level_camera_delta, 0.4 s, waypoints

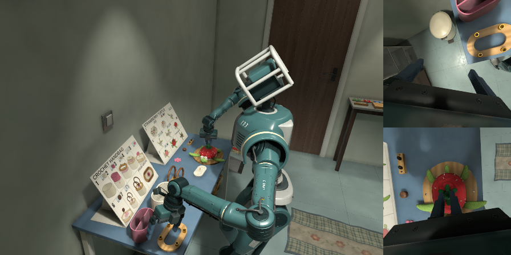R 130 897 1574, 8 93 37, 98 0 -21, 14. L -97 814 742, -29 95 -10, 76 30 58, 110. Base. Camera 1003, 1 45 90, 100 -2 0

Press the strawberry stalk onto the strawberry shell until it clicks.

R500509500500500500487 L500500500
